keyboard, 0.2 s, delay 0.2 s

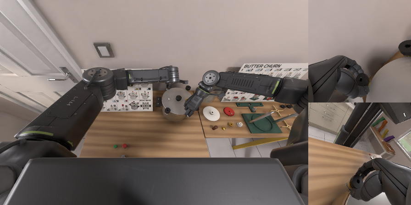R 201 511 256, 0 100 1, -70 0 -72, 30, tips 12 19 104, 20 61 105, 5 61 105, -8 34 55, -18 33 50. L 95 511 447, 0 100 0, -4 0 -100, 29, tips 13 -19 105, 20 -60 105, 5 -60 105, -8 -34 55, -18 -33 50. Base. Head 0 58. Camera 678, 0 85 53, 100 0 0

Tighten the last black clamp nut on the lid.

R> e21 x19 thumb 1 4 -2 index 0 -2 -1 middle 0 -2 0 little 1 0 -1 L> a1 w1 e21 x18 thumb 0 -6 -2 index 0 4 -2 middle 0 3 -1 ring 0 0 -1
